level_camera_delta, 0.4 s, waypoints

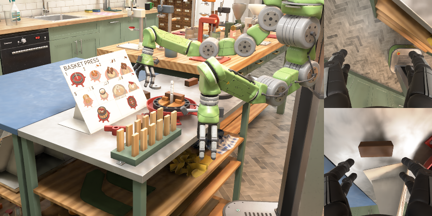R -97 545 1803, -21 96 -21, 69 -1 -72, 101, tips 19 -59 147, 18 59 147, -18 59 147, -18 -59 147. L 160 539 1081, 0 100 0, 4 0 100, 126, tips 18 74 147, 18 -74 147, -18 -74 147, -18 74 147. Base. Camera 630, 1 36 93, 100 -2 0

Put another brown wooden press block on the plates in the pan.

R496527502501500500499t500500500i500500500m500500500r500500500 L501500500 B500500500
